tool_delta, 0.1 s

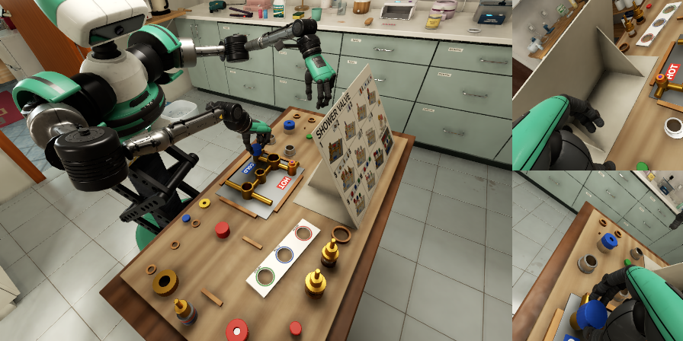R -45 529 666, 0 100 -1, 67 0 74, 29, tips 14 24 124, 25 68 126, 6 69 125, -10 40 59, -21 40 54. L 162 418 756, 0 100 -1, -42 0 91, 47, tips 15 -16 125, 24 -78 125, 6 -78 125, -10 -40 66, -21 -39 60. Base. Camera 604, -6 69 72, 100 8 0

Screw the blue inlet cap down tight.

R500501500499500542485t503518495i498489497m500491497r500501497l500500499 L500500500500500500499t500500500i500500500m500500500r500500500l500500500 B500500500
